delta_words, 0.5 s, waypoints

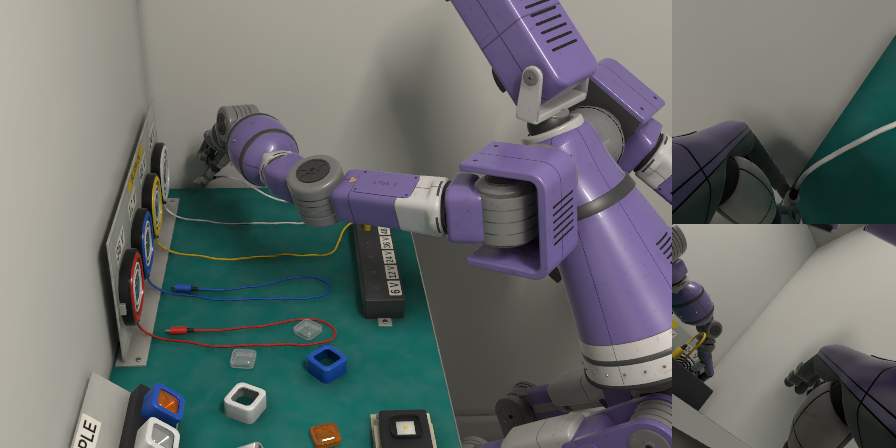R 311 932 1568, -83 34 44, -30 -94 16, 96, tips 15 -12 123, 21 106 124, 4 106 125, -13 107 122. L -257 883 1641, -49 87 1, 4 4 -100, 2, tips 15 -35 124, 16 -59 126, 7 -44 69, -10 -40 61. Base. Camera 954, 1 52 86, 100 -2 0

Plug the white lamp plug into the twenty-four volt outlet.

R right 0t500500500i500500500m500500500r500500500 L right 7 up 17 near 5 tipaway 1 ccw 1 tipright 6 close 2t501492498i501508498m500500497r500499497 B500500500
